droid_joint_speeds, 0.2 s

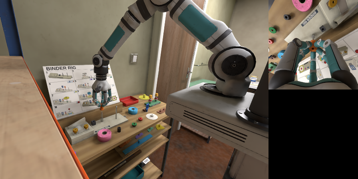R joints -24 43 96 0 42 27, 578 230 134, 0 0 -100, 100 -6 0, 20, tips 0 -19 146, 17 -6 146, 10 14 146, -10 14 146, -18 -7 146. Torso joints 784. Base. Camera -32 563 458, 68 -66 -31, -68 -73 7

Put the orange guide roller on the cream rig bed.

[-0.01, 0.08, -0.02, 0.00, -0.06, 0.01, 0.97, 0.000, 0.000, 0.000, 0.000, 0.000, 0.000, 0.000, 0.000, 0.000, 0.000, 0.000, 0.000, 0.000, 0.000, 0.000, 0.000, 0.000, 0.000, 0.00]
